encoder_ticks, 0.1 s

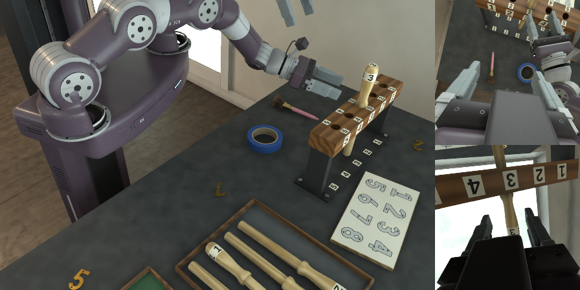R joints -61 64 16 60 73 -58 141, 518 275 242, 96 8 -25, -8 100 1, 60. L joints 50 5 12 116 44 42 -98, 370 403 364, 49 -14 -86, -26 -96 0, 94. Torso joints 757. Base. Camera 575 -654 797, -30 69 -66, 92 40 0
1350,2771,2235,2730,2878,1393,3652,60,2619,2106,2186,3372,2545,2523,938,94,757,0,0,2048

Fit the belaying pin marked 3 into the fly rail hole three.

1324,2703,2244,2810,2895,1368,3668,60,2618,2103,2192,3369,2545,2522,938,94,757,0,0,2048
